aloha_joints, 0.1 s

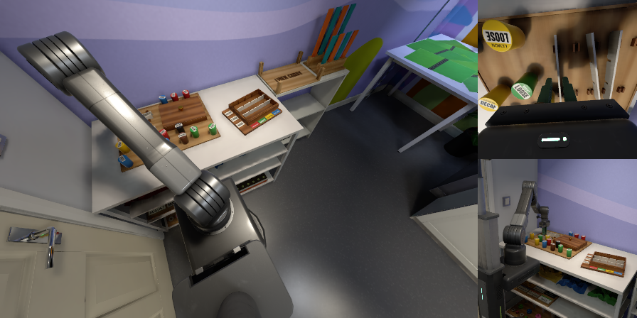R joints -25 62 61 0 58 -64, 662 212 65, 0 0 -100, 100 -1 0, 20. Torso joints 534. Base. Camera -107 -28 720, 46 -23 -86, -44 -90 0
[-0.441, 1.075, 1.057, -0.003, 1.008, -1.119, 0.18, 0.534, 0.000, 0.000, 0.000]

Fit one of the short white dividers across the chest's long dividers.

[-0.437, 1.074, 1.058, -0.003, 1.007, -1.123, 0.18, 0.534, 0.000, 0.000, 0.000]
